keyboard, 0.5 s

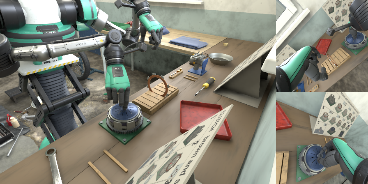R -49 340 453, 0 100 0, 22 0 -98, 7, tips 15 31 125, 15 63 126, 7 44 75, -10 40 66, -21 39 59. L 47 214 670, 0 100 -1, -62 1 78, 22, tips 17 -21 106, 17 -73 107, 6 -43 74, -10 -40 66, -22 -39 60. Base. Camera 436, 0 54 84, 100 0 0

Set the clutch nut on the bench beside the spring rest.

R> q4 x7 thumb 2 21 -9 index 4 -26 -10 middle 0 0 -4 ring 0 0 -4 little 0 0 -4
